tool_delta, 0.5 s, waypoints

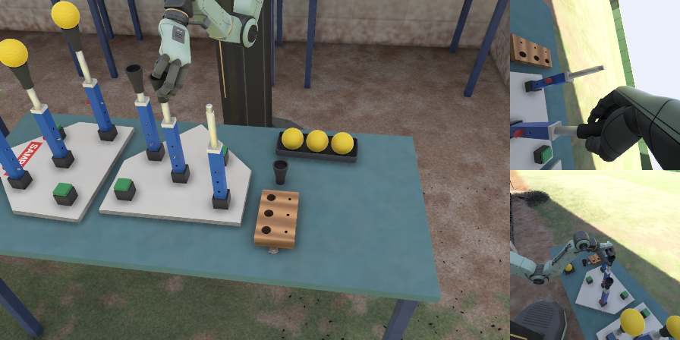R -263 631 949, -53 82 -23, 35 -4 -93, 25, tips 17 34 148, 32 77 149, 7 81 150, -13 52 68. Base. Camera 991, -2 71 71, 100 3 0

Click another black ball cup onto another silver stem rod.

R500500501500500500510t501493500i500507500m500507500r500500501 B500500500
